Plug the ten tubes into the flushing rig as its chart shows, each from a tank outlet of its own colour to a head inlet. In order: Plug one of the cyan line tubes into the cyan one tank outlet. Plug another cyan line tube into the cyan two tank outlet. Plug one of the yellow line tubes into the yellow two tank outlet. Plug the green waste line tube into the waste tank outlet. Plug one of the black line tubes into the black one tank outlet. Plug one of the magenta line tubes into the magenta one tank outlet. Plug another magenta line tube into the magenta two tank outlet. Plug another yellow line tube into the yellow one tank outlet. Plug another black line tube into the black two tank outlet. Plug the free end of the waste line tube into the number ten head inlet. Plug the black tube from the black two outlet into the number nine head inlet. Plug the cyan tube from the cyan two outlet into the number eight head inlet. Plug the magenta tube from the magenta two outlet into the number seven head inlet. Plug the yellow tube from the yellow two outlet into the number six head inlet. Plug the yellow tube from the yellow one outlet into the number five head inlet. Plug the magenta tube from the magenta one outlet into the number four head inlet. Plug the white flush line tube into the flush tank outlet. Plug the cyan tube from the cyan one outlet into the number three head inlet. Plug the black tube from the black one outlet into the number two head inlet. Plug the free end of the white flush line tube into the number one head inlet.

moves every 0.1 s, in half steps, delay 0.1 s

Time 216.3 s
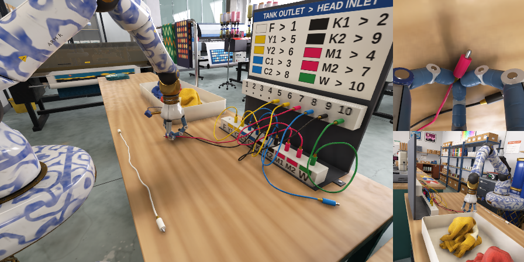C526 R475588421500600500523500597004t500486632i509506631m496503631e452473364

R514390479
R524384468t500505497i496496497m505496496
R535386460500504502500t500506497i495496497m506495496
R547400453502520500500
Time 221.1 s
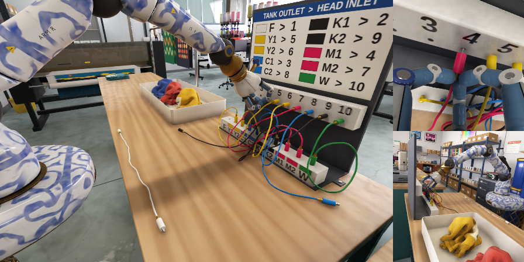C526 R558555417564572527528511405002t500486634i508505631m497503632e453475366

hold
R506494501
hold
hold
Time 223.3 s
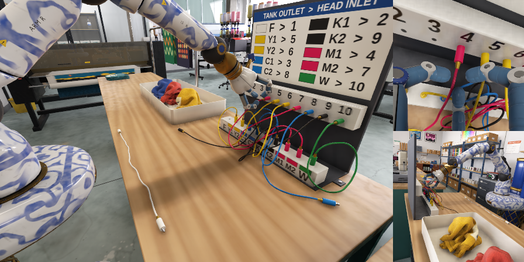C526 R554549415567568530530511405024t500480633i516510633m482510632e448469365

R394482472470466501500
R382500475460454500500m501500500
R377510481456450501500
R375514488456448501500
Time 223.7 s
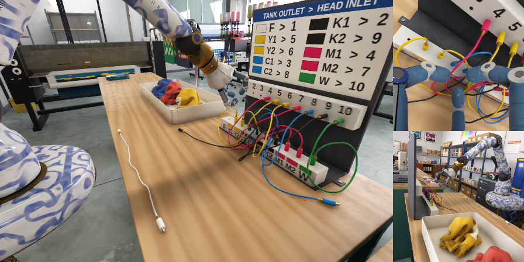C526 R531547409560574531554490417024t500480633i517510633m482510633e436456357

R379518503460450502500e456470475
R379524517462450502500
R380524527464452502500
R380526533465452504500
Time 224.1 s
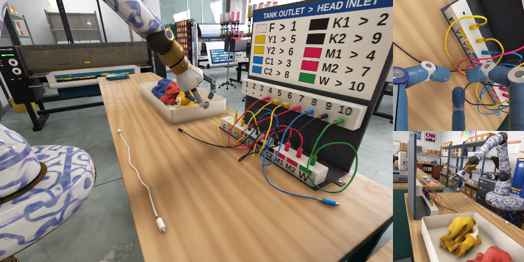C526 R505551411550582529580470448024t500480633i517510633m483510633e425449352

R382528533467454504500
R382528533469456505500
R380528533471458507500
R380526533473460509500
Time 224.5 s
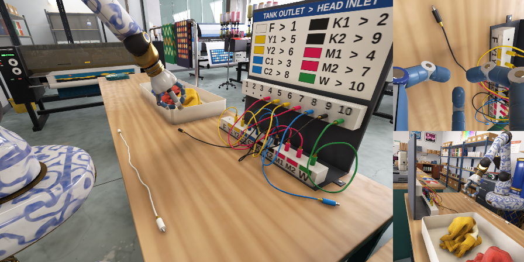C526 R479556417539589524592464484024t500480633i517510633m483510633e418447354

R384526534477462512500
R381528535478464514500
R381528535478466514500
R382526533478466516500
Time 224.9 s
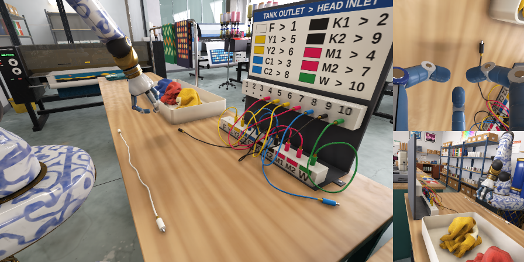C526 R454562424527595517594471515024t500480633i517510633m483510633e415447357

R382526533480468518500
R384528534482470520500
R392538532483472522500
R406550528485474523500
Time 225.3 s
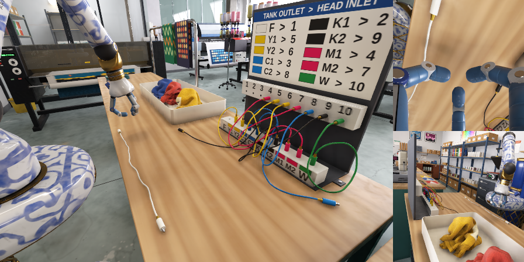C526 R429568431512599507591486539024t500480633i517510633m483510633e415450365

R433550521488480519500e531540550
R460542512493486513500
R483524504497492508500
hold
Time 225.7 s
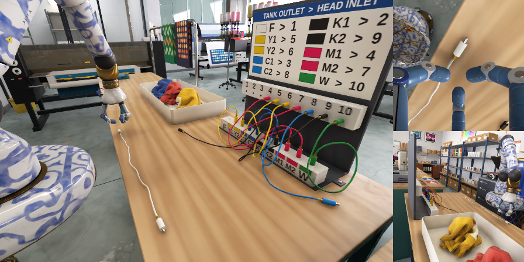C526 R416578434500600500585500552024t500480633i517510633m483510633e419458375

hold
hold
hold
R498524500500506500500
R496548500500512500500
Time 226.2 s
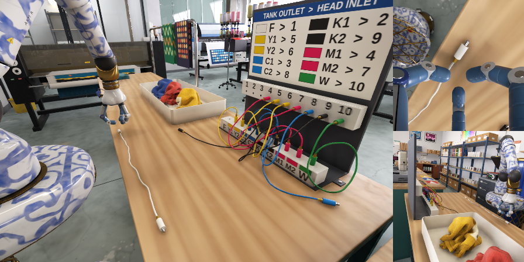C526 R416578434499600500585500552024t500480633i517510633m483510633e420458375

R496556500500512500500
R498550498500508498500
R500540498
R500526500
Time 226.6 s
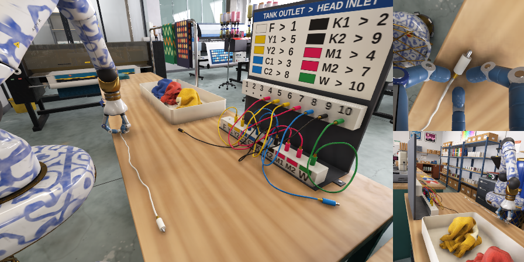C526 R415590434500600500589500546024t500480633i517510633m483510633e420463382

R500512500
hold
hold
R500502498t500504500i496498500m504498500
hold
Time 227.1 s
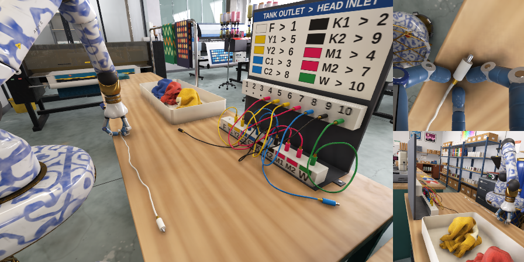C526 R415592434500600500589500546023t500480632i517510632m483510632e420465383

R500502500t500504500i496498500m504498500
Rt500503501i496498501m504498501
Rt500498501i499499501m503498501
Ri501500500m504498500
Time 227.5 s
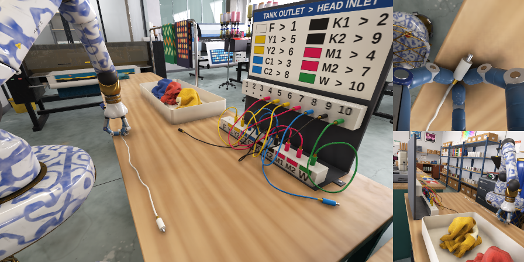C526 R415592434500600500589500546013t500485632i512508633m488507632e420465383

Rm504497500
Rm504497500
Rm504498501
Rm504498501
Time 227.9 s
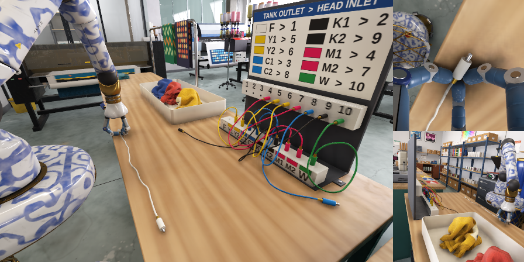C526 R415592434500600500589500546011t500483632i513508632m493504632e420465383

Rt500501500i499499499m501500499
Rt500504499i495497498m503498497
Rt500506497i492495495m505497494
Rt500506497m506496495
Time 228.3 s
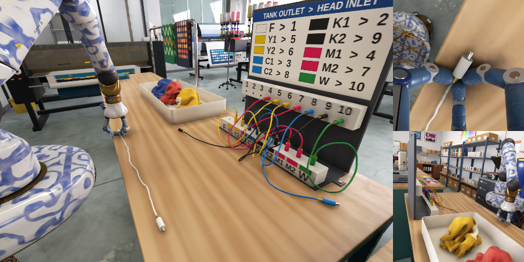C526 R415592434500600500589500546006t500485631i511506631m496503631e420465383

Rt500505498i496497497m504497497
Rt500503499i497498499m503497498
hold
Rt500503499
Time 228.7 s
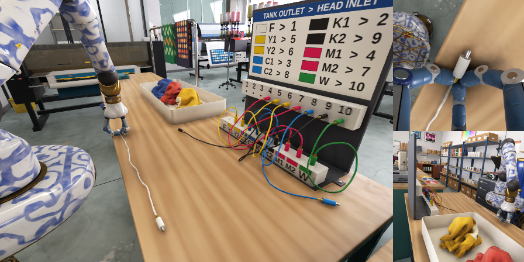C526 R415592434500600500589500546004t500486631i509506631m496503631e420465383

Rm504497498
hold
R502496500
R510472499
R522442500
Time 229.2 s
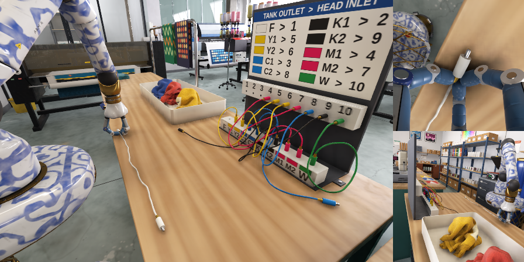C526 R415592434500600500589500546004t500485632i509506631m496503631e420465383

R544416503
R564404507t500505498i495497497m505496496
R588414508t500506497i495496496m506496495
R608430510t500506497i494496496m507495495
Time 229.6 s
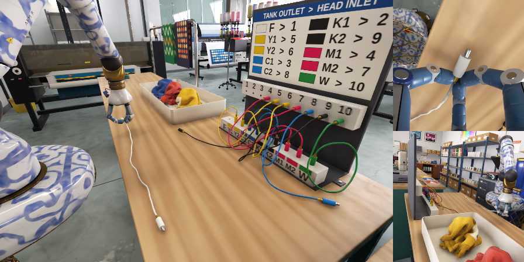C526 R424576435500600501589499546004t500486632i509506631m496503631e422458374

R618442511t500506497
R620444511e544512485
R618444509500504496500t500506497i494496496e540514486
R620446509503506494500
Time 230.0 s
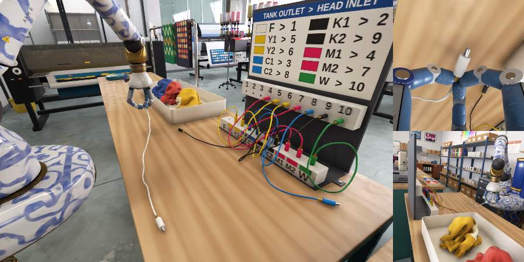C526 R447562437500600501589500546003t500486632i508505631m497503632e430458368

R618446511505504490500
R618450511506500485500
R619474513503488474500m507495494
R619502519498474466500
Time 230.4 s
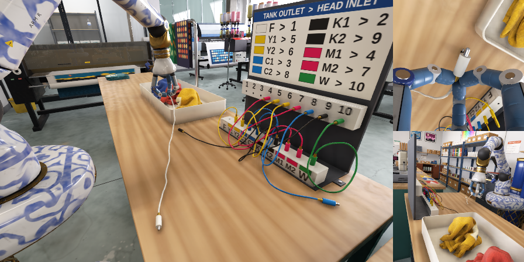C526 R473550439506600503590493543002t500487632i508505631m497503632e436461367

R614520523488462458500
R606526524483454454500
R598528523477450451500
R592526520473450451500
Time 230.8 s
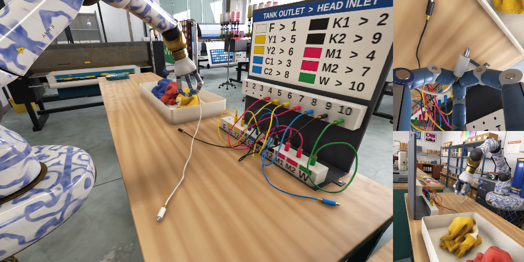C526 R498553443531595502571475565002t500487632i508505631m497503632e440469374

R580524519467450454500
R572522518463452456500
R568522518460454457500
R569522514460456459500
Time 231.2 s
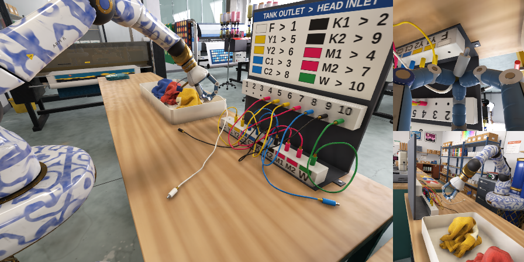C526 R518558447560580497534477591002t500487632i508505631m497503632e440479383

R576530500462460464500
R584538489465464468500
R570538484476476477500
R550528485485486486500
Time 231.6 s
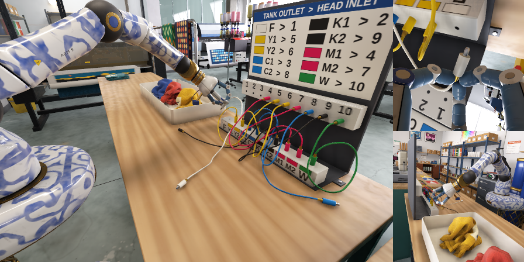C526 R535563447579562498503500600002t500487632i508505631m497503632e442489389

R523516490
R506508497i495497497m506495496e506504497
R502502500500498498500t500504498i496498498m505496497e504500496
hold
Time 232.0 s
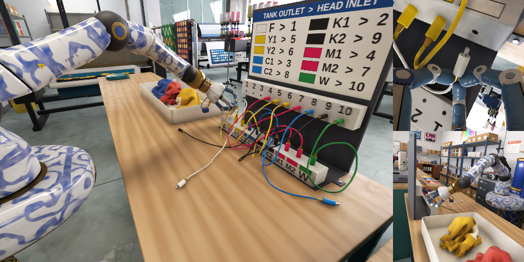C526 R541567445582557499497506600002t500487632i508505631m497503632e444493389

Rt500505497i496497497m505496496
hold
hold
hold
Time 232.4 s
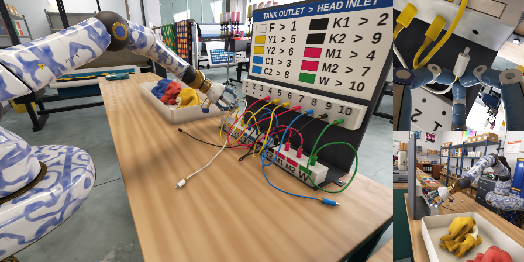C526 R542567445583556499497506600003t500486633i508505632m497503632e445493389

R498506498
R496512498
R496514498
R496514498
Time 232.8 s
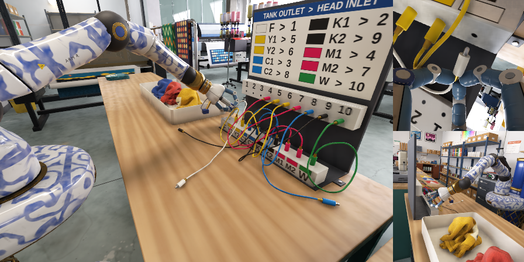C526 R541568445583556499497506600003t500486633i508505632m497503632e444493389

R498514498
R500512500
R502510500
R500508498i495497497
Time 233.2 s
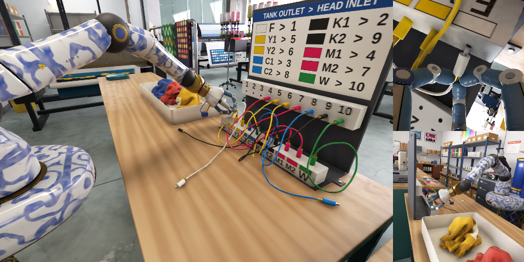C526 R540571444583556499497506600003t500486633i508505632m497503632e444494390

R496506496502500504500t500506497i494496496m506495495
R492502495501500510500t500507496m507495494
R489500491500500516500i494496495m508494494
R485500490500500518500
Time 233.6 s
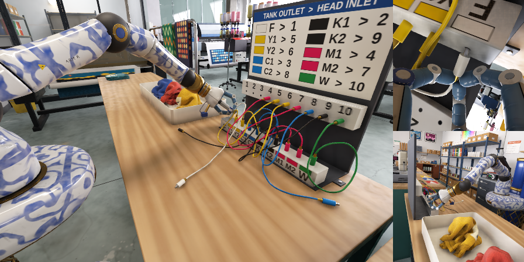C526 R540571444581559499497506600002t500487633i508505632m496503632e445494389

R483500490500500518500i494495495
R483502490500500518500
R485504490500500516500
R487506493500500514500
